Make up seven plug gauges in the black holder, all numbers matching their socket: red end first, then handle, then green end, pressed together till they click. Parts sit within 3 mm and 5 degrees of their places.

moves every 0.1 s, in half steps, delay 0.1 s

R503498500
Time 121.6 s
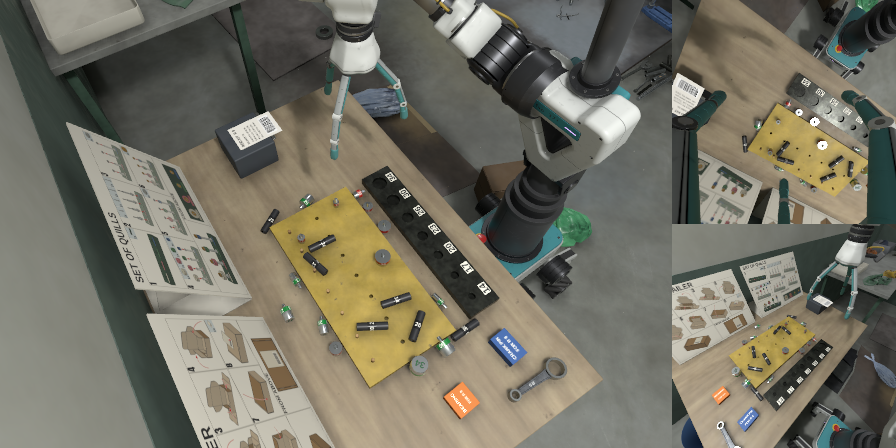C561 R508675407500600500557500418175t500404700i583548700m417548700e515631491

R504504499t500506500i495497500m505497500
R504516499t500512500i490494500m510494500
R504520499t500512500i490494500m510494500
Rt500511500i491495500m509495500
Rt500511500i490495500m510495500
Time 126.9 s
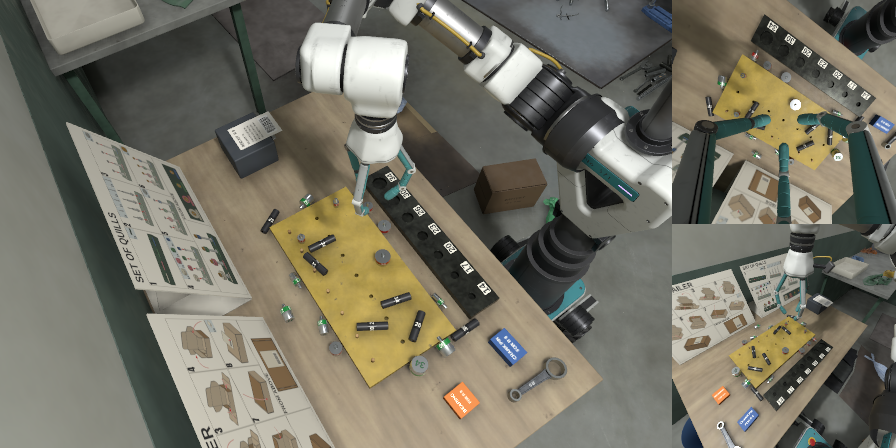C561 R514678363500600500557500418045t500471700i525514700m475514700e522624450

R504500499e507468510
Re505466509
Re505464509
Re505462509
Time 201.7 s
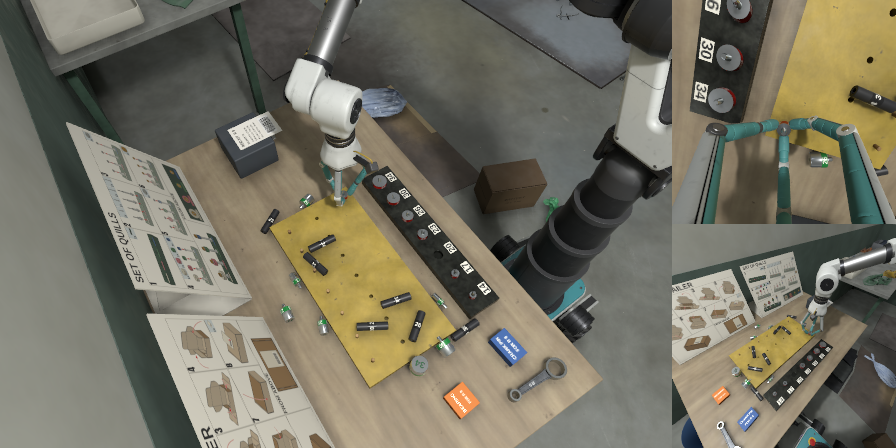C561 R500729398500600500406500466015t500486699i513507699m489506699e528615472

hold
hold
R503488500i487493495
R504474499
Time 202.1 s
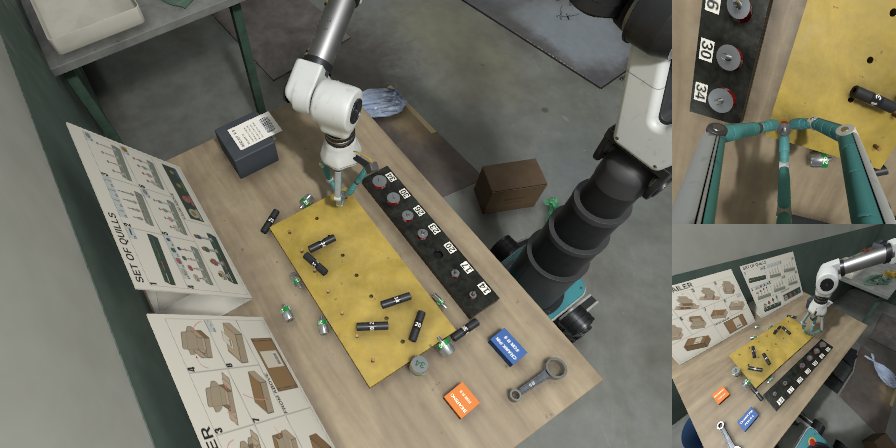C561 R500729398500600500406500466015t500486698i513507699m489507699e528615472

R512452492501502501500
R525434483501504501500
R555426459501514501500e499480499
R590430436500524500500e488478484
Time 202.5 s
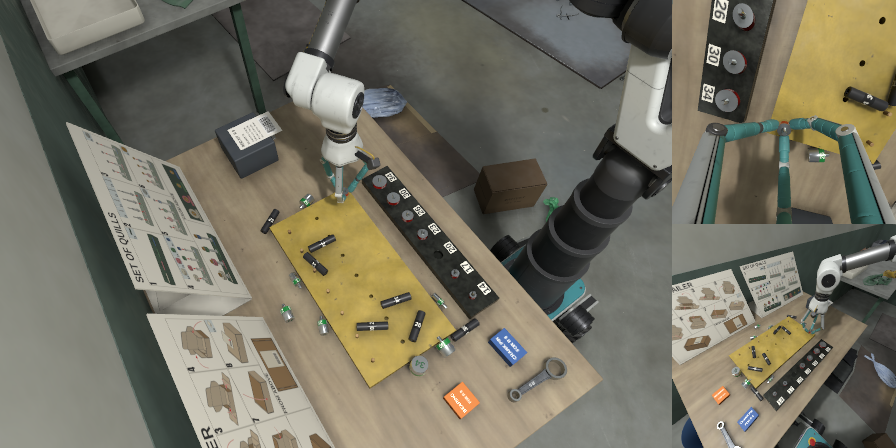C561 R502722397500600500405500468015t500486698i513507699m489507699e529613474

R617444414500534500500e475480458
R631464404500538500500e465486437
R637480399500542500500e457490413
R640494399500542500500e453494397
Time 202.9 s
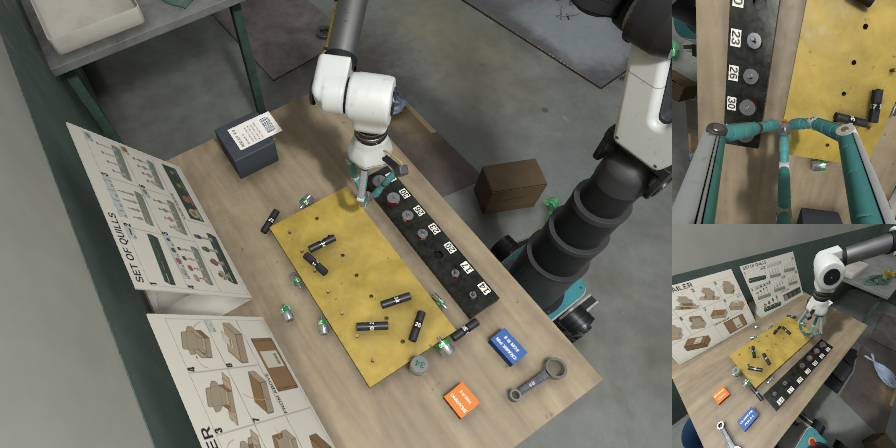C561 R520714384499600500401499485015t500486698i513507699m489507699e524610464

R640506399500544500500e453502381
R636520403500542500500t500510497i484492494m515491494e458510366
R621534413499536499500i485493494m514491494
R600548429499526499500t500511496i484492493m516490493
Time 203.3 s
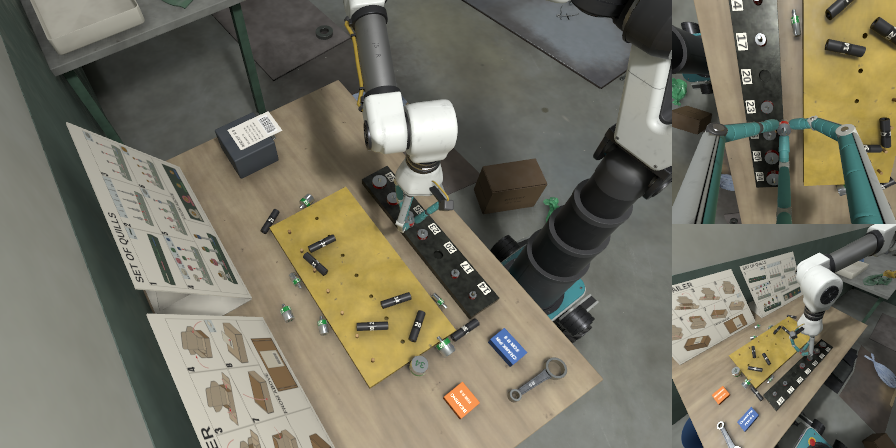C561 R541715368499600501400499508015t500486698i513507699m489507699e516611442

R571552453499516499500t500513496i482491493m518490493
R543548473t500509497i487493495m514493495
R522532488
R510518496
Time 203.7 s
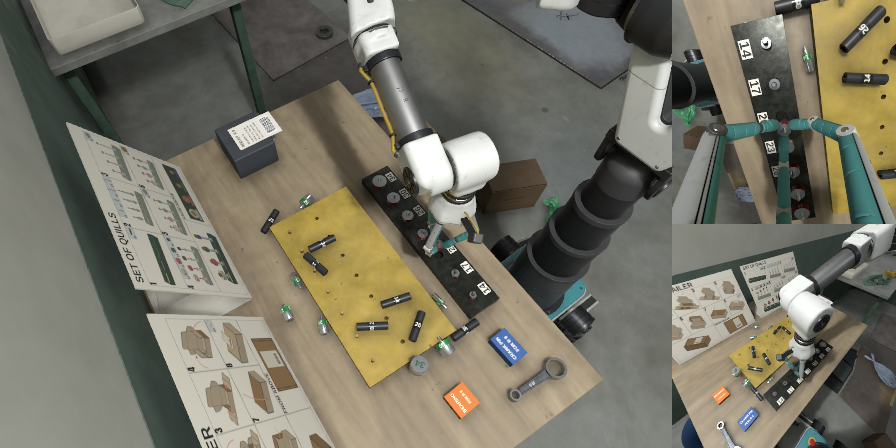C561 R552724360500600501401500517015t500486698i512507699m489507699e514616431

hold
R503500500500502500500
hold
hold
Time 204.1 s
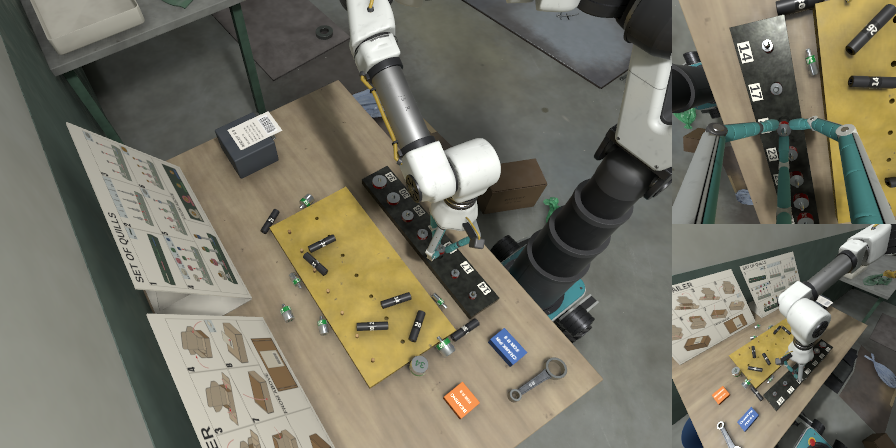C561 R552725360500600500402500518015t500486698i512507699m489507699e514617431

hold
R501500499
R501504499
R503510497
R504512499501500501500
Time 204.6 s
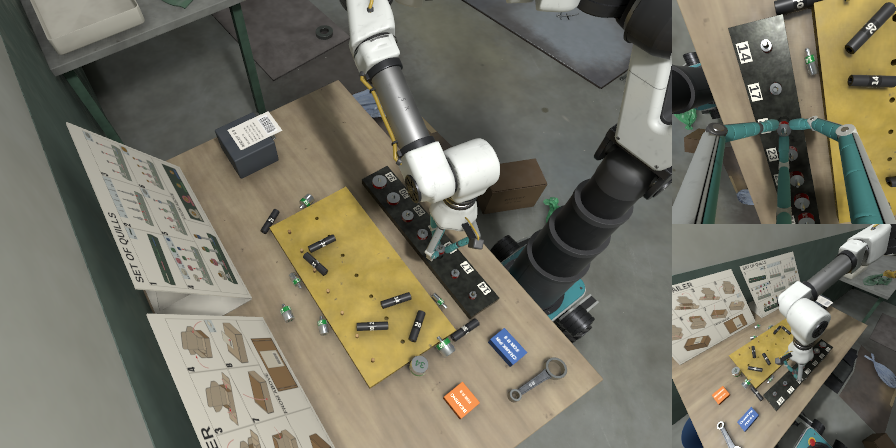C561 R552726360500600500402500518015t500486698i512507699m489507699e514617431

R504514499
R503514500
R501514499
R501512499
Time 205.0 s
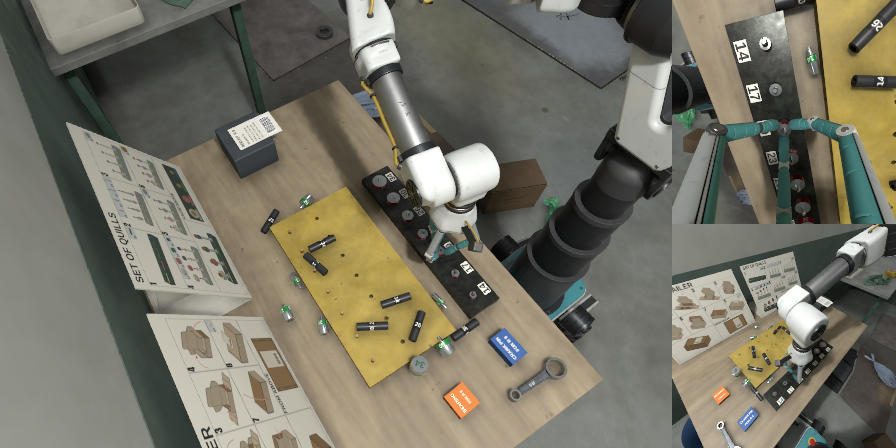C561 R552728360500600501402499518015t500486698i512507699m489507699e514619429

R501508499
hold
hold
hold
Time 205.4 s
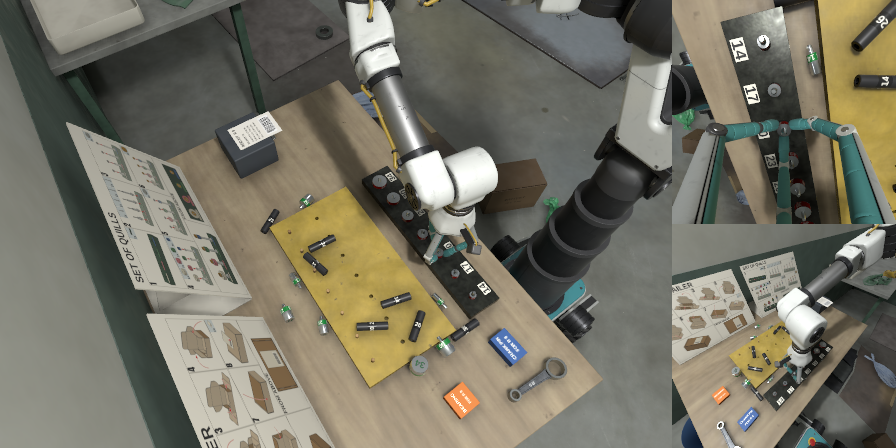C561 R552730360500600501402499518015t500486698i512507699m489507699e514619429

hold
R504498499
Rt500505499i492496498m509496497
R504500499t500501500i499499500m502499500
R503502500t500499500i501500500m499500500
Rt500499500i501501500m499501500
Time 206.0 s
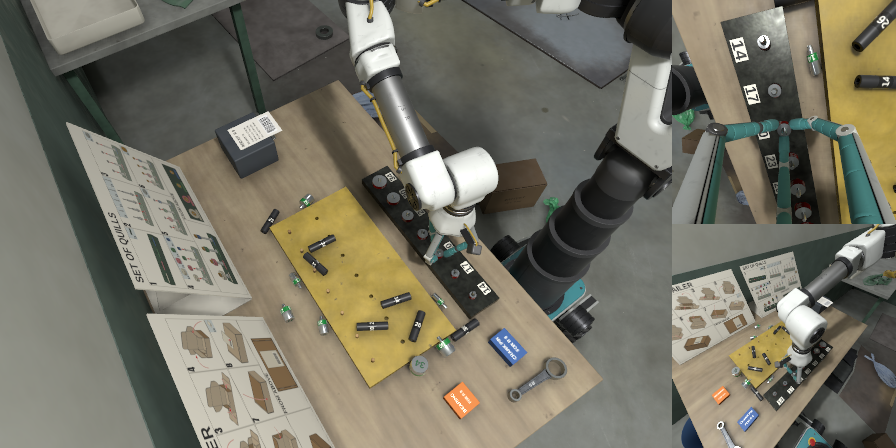C561 R552730360500600501402499518017t500485699i513508700m488507700e514620429

Rt500498499i501501499m498501499
Rt500498500i502502500m497501500
Rt500497500i503502500m497502500
Rt500499500i503502500m497502500
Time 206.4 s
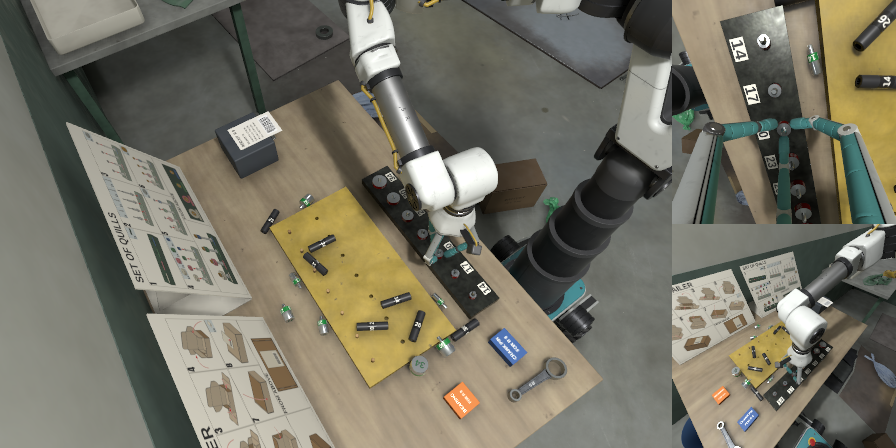C561 R552730360500600501402499518021t500482698i515509699m486508699e514620429

hold
R501484499m498501500
R503466497t500499500i503502500m497502500
R503446497497514503500t500493501i507504501m493504501e500472518
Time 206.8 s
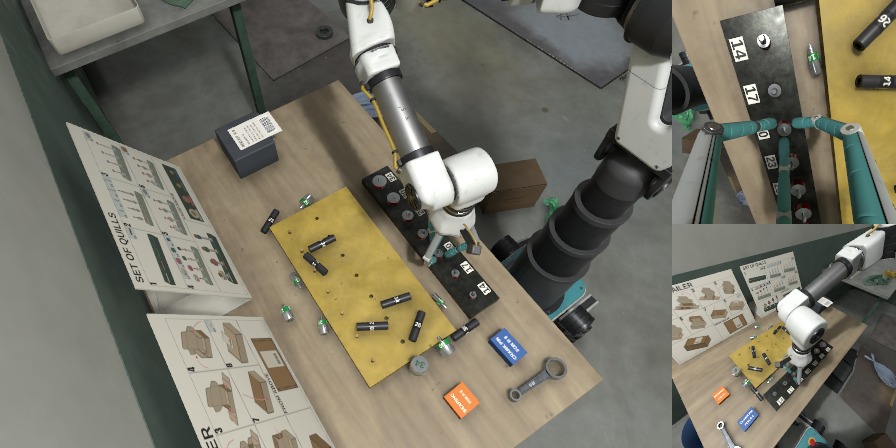C561 R552730360500600501402499518025t500482698i517510699m483510699e514619430

R503434495494532505500t500492501i505503501e500466524
R502432487485564508500e503470530
R501438477478594509500i501500500
R499452466471614507500
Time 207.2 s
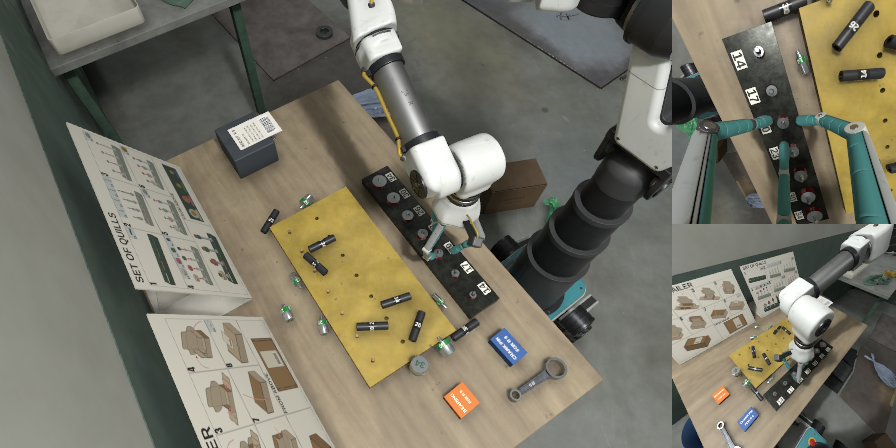C561 R552720358497600497407498538040t500474699i523513700m477513700e515614433

R497464455467624505500
R494478449465628499500e503524503
R495488443462630496500e500532494
R495500443458628492500e502544496
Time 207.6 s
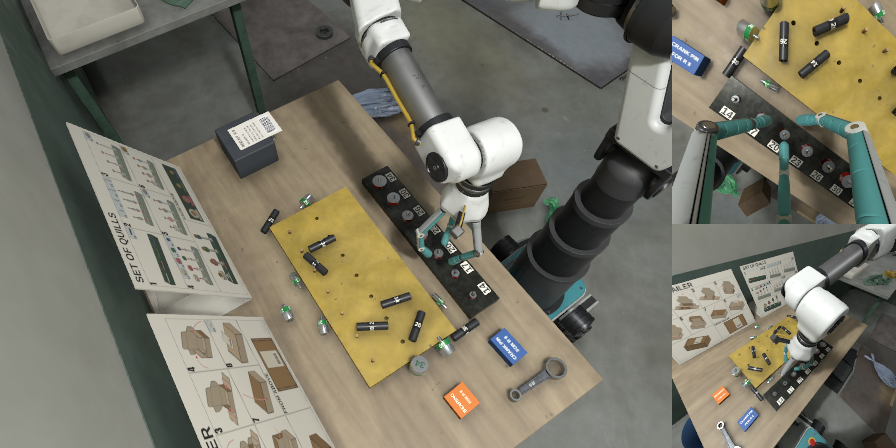C561 R550714350488598484451508587040t500474699i523513699m477513700e515617433

R495510443454628490500e503558495
R496522447450626486500e507574505
R497532452447624480500e512584511
R498542462447614477500e519590521
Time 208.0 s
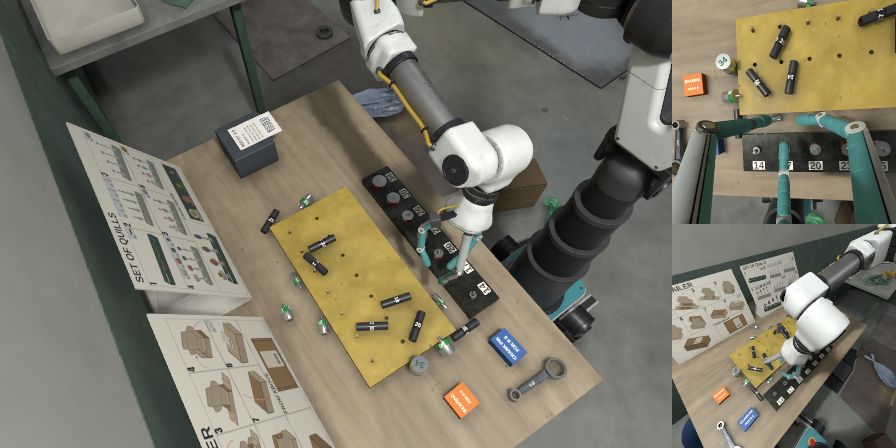C561 R548716341478594472519532593040t500474699i523513699m477513700e515628432

R500550470450600477500e521588524
R503552479460576482500
R506550486472552487500
R505536490483530493500
